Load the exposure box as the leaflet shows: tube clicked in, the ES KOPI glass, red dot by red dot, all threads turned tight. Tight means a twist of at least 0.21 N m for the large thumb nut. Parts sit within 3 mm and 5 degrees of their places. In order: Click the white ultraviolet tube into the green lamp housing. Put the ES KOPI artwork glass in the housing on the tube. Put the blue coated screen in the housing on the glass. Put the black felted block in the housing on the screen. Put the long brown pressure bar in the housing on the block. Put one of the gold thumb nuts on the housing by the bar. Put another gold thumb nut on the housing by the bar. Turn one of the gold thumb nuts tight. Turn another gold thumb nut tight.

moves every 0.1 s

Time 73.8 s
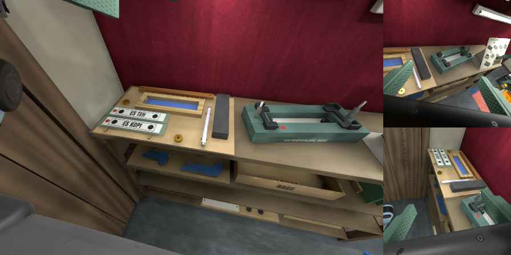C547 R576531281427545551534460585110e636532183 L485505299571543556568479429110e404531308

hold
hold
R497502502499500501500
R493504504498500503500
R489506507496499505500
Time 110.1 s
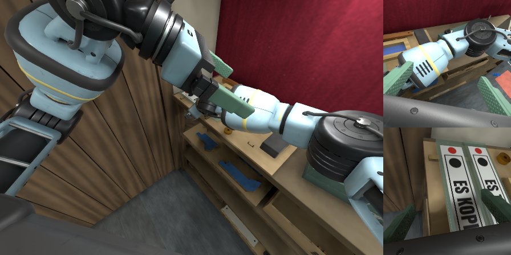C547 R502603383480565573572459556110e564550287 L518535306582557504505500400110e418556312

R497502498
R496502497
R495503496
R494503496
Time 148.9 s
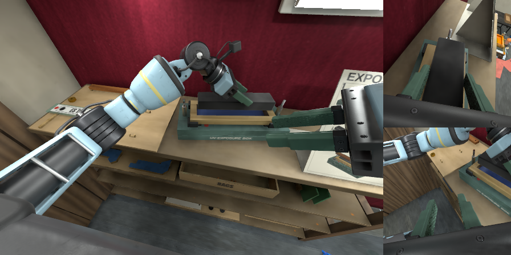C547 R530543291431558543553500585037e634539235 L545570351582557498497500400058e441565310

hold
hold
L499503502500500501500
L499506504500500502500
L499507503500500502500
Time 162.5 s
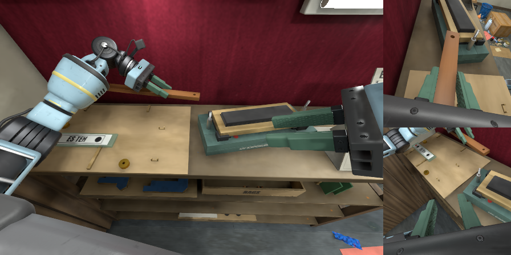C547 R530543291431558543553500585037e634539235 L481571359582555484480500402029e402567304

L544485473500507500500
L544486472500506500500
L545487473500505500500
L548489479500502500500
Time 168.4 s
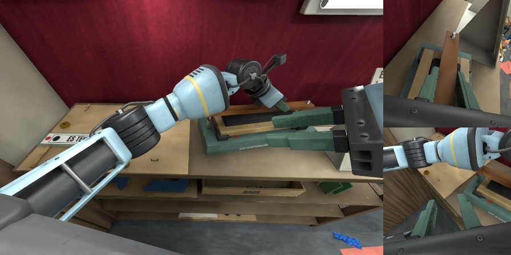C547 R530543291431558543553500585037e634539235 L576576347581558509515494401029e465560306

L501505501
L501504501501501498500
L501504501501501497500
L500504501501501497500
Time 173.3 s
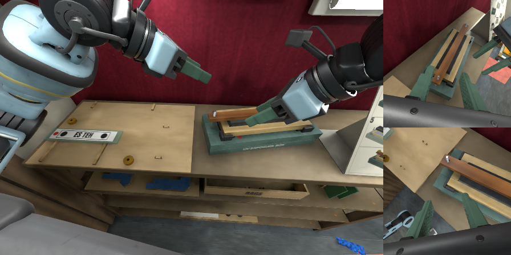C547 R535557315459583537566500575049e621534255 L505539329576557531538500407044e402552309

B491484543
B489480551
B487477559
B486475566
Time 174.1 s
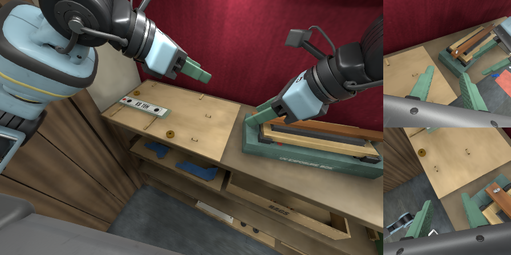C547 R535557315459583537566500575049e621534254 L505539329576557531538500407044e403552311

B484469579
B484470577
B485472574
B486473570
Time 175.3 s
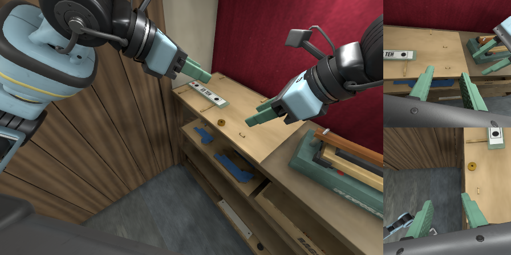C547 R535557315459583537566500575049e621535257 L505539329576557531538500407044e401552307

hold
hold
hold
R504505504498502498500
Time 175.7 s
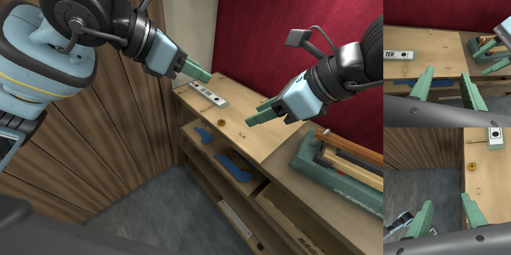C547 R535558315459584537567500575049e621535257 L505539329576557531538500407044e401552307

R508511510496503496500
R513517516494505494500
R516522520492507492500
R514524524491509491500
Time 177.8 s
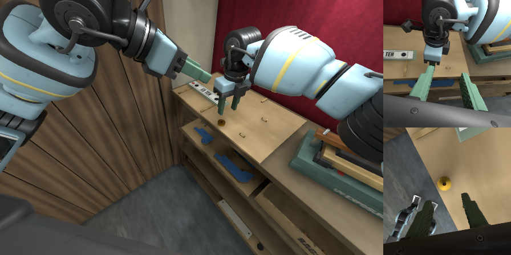C547 R529585352500600500589500545049e571536286 L505539329576557531538500407044e401552307

R494526506
R495529505
R497528502
R499524501
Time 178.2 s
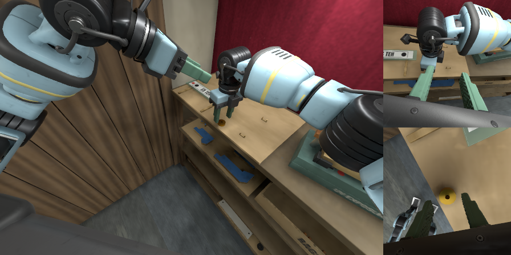C547 R528595353500600500589500545049e567542287 L505539329576557531538500407044e401552307

R500519500
R500515500
R500507500
R500502500
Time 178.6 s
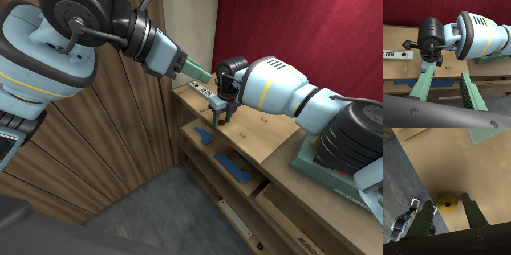C547 R527602353500600500589500545049e567545287 L505539329576557531538500407044e401552307

hold
R500500500500500500475
hold
hold
hold
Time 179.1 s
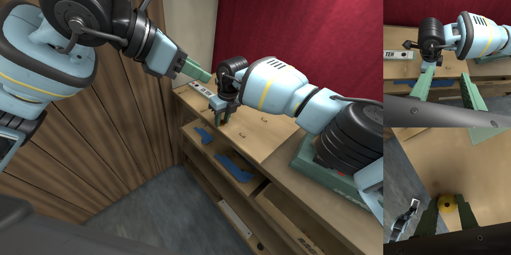C547 R528602353500600500589500545031e567545287 L505539329576557531538500407044e401552307

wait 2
R500500500500500500490
R500499500 L499501501500500500504
R500491500 L493503504499500502500
R500482500 L486506508498499504500
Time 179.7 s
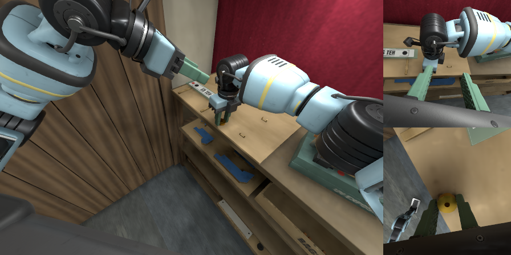C547 R527599353500600500589500545031e567544287 L503540330575559530538500408048e400552307

R500473500 L476510513498499506500
R501467498 L469515517497499508500
R501467493501498501500 L463517518495499510500
R502470486502496502500 L460518518495499511500
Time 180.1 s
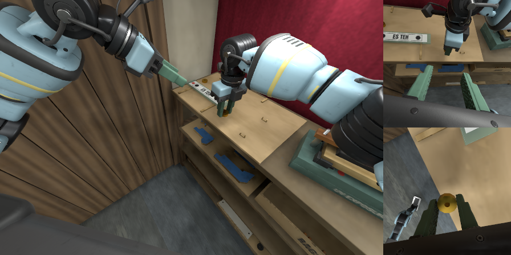C547 R528586351499600502588500547031e570538286 L489546337566570528539499408048e393552304

R504477476503493503500 L462517516496499510500
R505483467504491503500 L464516513496499509500
R506486461505489504500e546493484 L464515511496499509500
R506487457505488505500e545494481 L463515510496499509500
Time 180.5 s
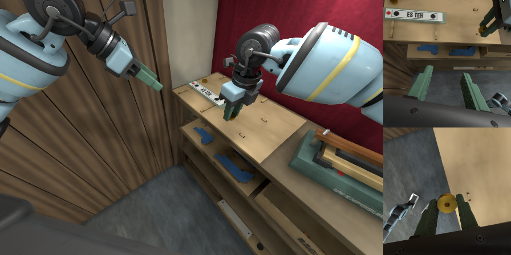C547 R530579337494599509581500559031e588534281 L473553343555580525541500409048e386552299

R506487455505487505500 L469513508496499508500
R506487454505487506500 L478510506497499506500
R506484455505487506500 L487505503499499504500
R506482456505487507500 L495502501
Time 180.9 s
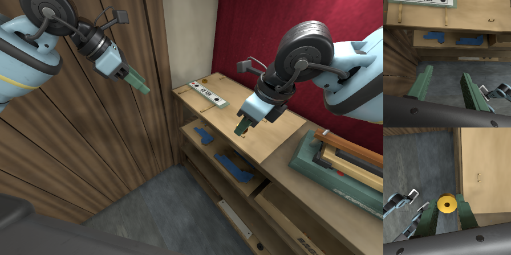C547 R533572317484597516568500574031e606534271 L464557346549584522542500409048e383551297

R505481457505487507500
R505482459504488506500
R504485467503490505500
R503489476502493504500
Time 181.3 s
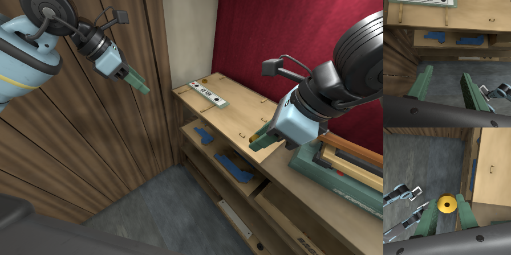C547 R535566302474595519556499583031e617534261 L464557346549584522542500409048e383551297

R501494486500496503500
R500498495500498501500
hold
hold
hold
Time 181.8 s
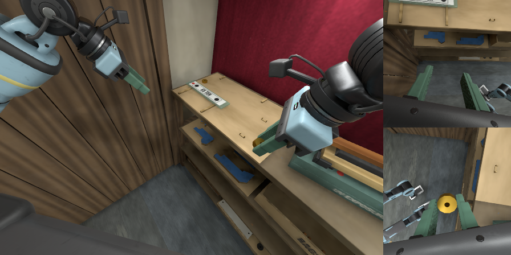C547 R535564298471594518553500585031e619534258 L464557346549584523542500409048e383551297

B501501497
B503503488
B505505476
B508507464
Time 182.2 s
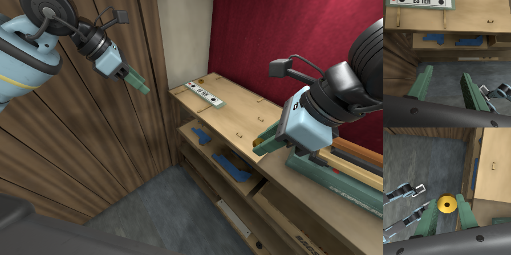C547 R535564298471594518553500585031e619534259 L464557346549584523542500409048e383551297

B511509453
B513511444
B514512437
B516513430
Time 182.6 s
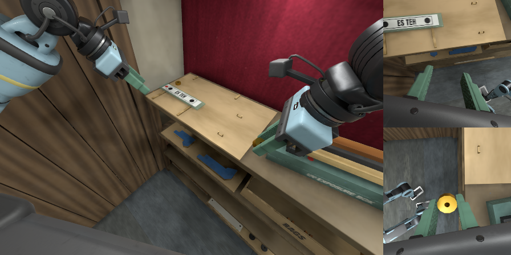C547 R535564298471594518553500585031e619534258 L464557346549584522542500409048e383551297

B517514426
B517515424
B517515423
B517515424
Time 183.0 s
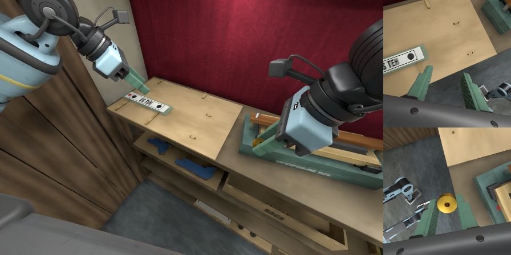C547 R535564298471594518553500585031e619534258 L464557346549584522542500409048e383551297

B517514428
B516512434
B514511441
B511510449
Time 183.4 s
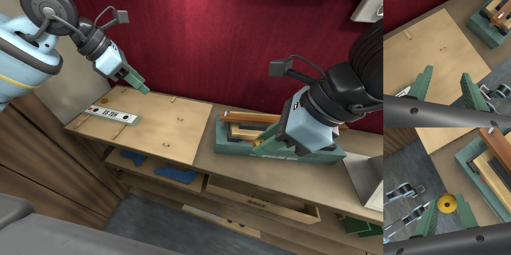C547 R535564298471594518553500585031e619534258 L464557346549584522542500409048e383551297

B509508459
B506506470
B504504481
hold
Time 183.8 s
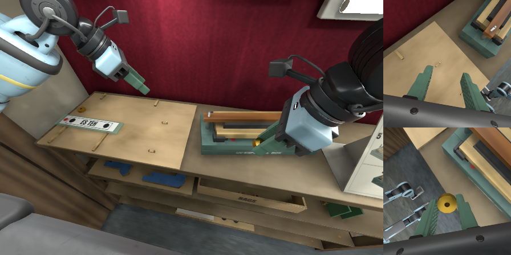C547 R535564298471594518553500585031e619534258 L464557346549584522542500409048e383551297

hold
L499500500 B500500500
L492502504499500502500
L483506509498499504500
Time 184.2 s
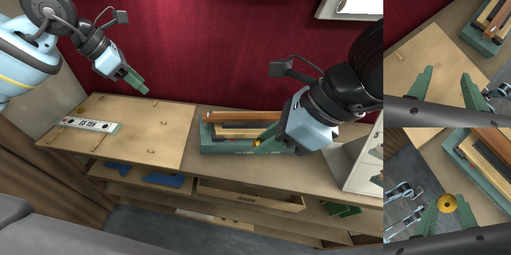C547 R535564298471594518553500585031e619534259 L463557347548585522542500409048e382551297

L471509513497499505500
L462511516497499507500
L456512517496499509500
L453513517496499509500
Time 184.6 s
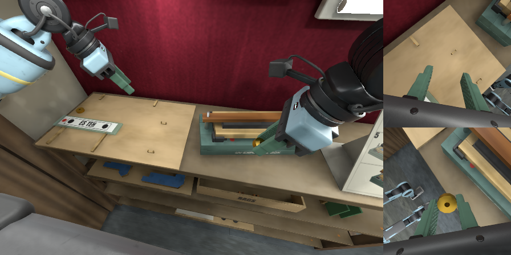C547 R535564298471594518553500585031e619534259 L448562353538590518543500410048e380550295

L451513514496498509500
L451513511495498509500
L451512510496499509500
L451512510496499508500
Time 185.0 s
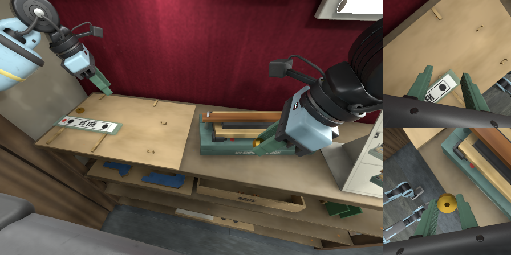C547 R535564298471594518553500585031e619534259 L426568359526596513545500411048e377549292

L451512512496499508500
L452513514496499508500
L453513515496499508500
L453513515497498507500
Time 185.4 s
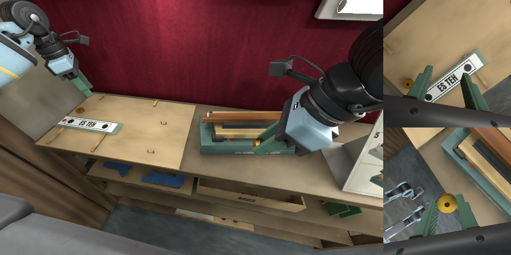C547 R535564298471594518553500585031e619534258 L405573365515599507546499411048e376547292

L453513513497498507500
L452513510497499507500
L454511508497499507500
L458510507497499506500
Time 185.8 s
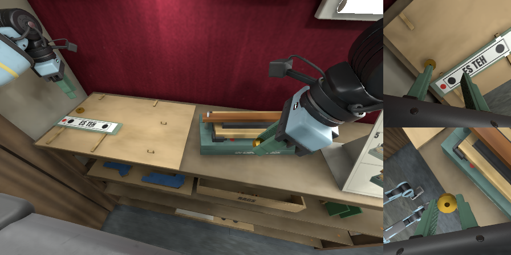C547 R535564298471594518553500585031e619534258 L384579369505600502548499412048e379545294

L467508505498500505500
L478505503499500504500
L489502502
L497501501
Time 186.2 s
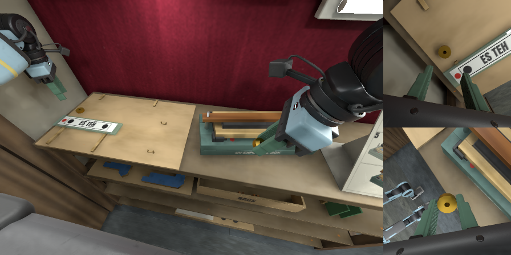C547 R535564298471594518553500585031e619534258 L374581371500600500549499413048e381543296

hold
hold
L501507503
L503515505
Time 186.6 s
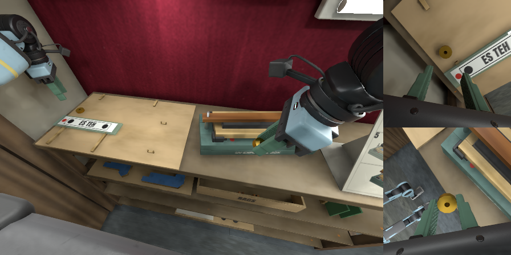C547 R535564298471594518553500585031e619534259 L374581371500600500549500413048e381544297

L505523506
L505528507
L504529505
L502527503
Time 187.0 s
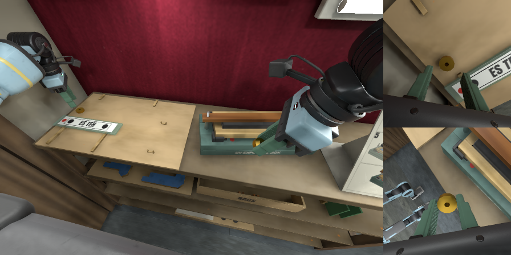C547 R535564298471594518553500585031e619534258 L376594374500600500549500413048e384548298

L500523501
L500519500
L500514500
L501511501
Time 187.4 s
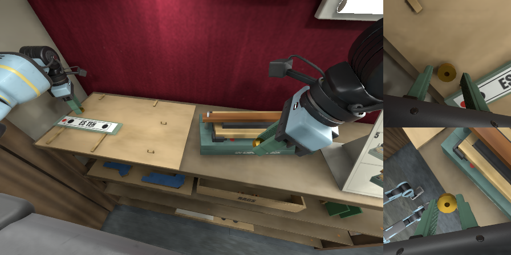C547 R535564298471594518553500585031e619534258 L376602374500600500549500413048e384552298

L501507500
hold
hold
L499499500500500500475
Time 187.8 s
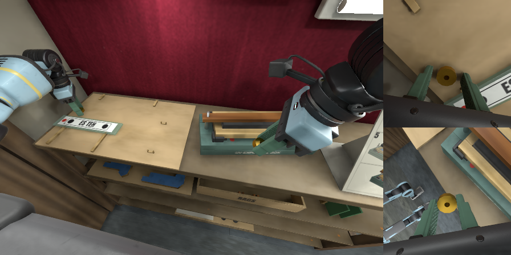C547 R535564298471594518553500585031e619534259 L376604374500600500549500413048e384553298

hold
hold
hold
hold
L501500500500500500493
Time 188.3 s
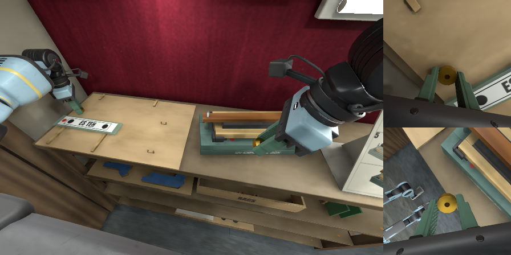C547 R535564298471594518553500585031e619534258 L376604374500600500549500413029e384553298

hold
L500500500500500500504
hold
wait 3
R507499506500501500500 L500490499
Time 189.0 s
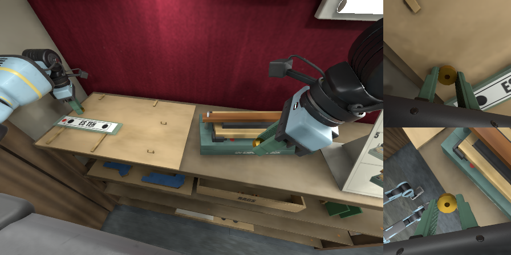C547 R535564299471594518553500585031e619534258 L376604374500600500549500413029e384553298

R516497513499502499500 L500478498
R528496520499502499500 L501468496
R536495525499502498500 L504465495
R540496528498501496500 L515468491500499500500
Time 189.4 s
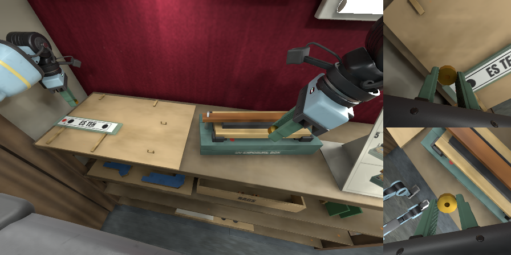C547 R548562308474595517555500583031e622535256 L377590372500600500549500413029e382548297

R540497531497499494500 L528475488500497500500
R540499532496496493500 L539486484500496500500
R541500532496495492500 L548495481499496499500
R543501530496495492500 L551499478499496499500
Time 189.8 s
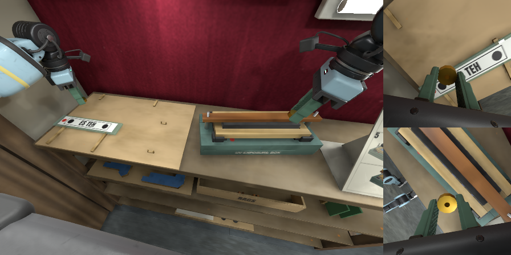C547 R566562322483598510551500586031e620534257 L395584365500600500553500416029e377549293

R545500527496495492500e493491507 L551498477499496500500
R547500523496495492500 L552496483500495500500e503498503
R548499521497495492500 L554494491500495499500e511492511
R548500519497495492500 L555492498500495499500e518488517
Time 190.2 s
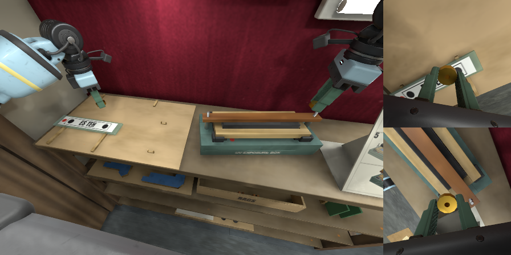C547 R587562332493600503544500590031e617531261 L418582358500600500559501420029e378549294

R544500516497495493500 L556491502499495499500e524486520
R534500512498497494500 L555489504500494500500e529485522
R524499508499498496500 L554488505500494500500e532485521
R512499504 L554489502500495500500e531485518
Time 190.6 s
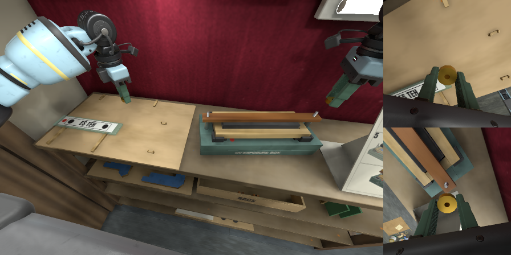C547 R600562336499600500540501592031e614529263 L442578360500600500566500425029e391543303

L554489499500495499500e531486516
L554489495500494499500e533485515
L553487492501494500500e532485512
L552488487501494500500e532489511
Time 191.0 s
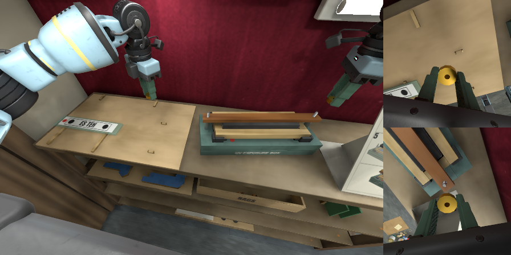C547 R600562337500600500540500592031e614529264 L465573357500600500572501431029e405536309

L552489484500495500500e531487508
L551489482500495500500e533482507
L550488480500495499500e533485506
L549489477500494499500
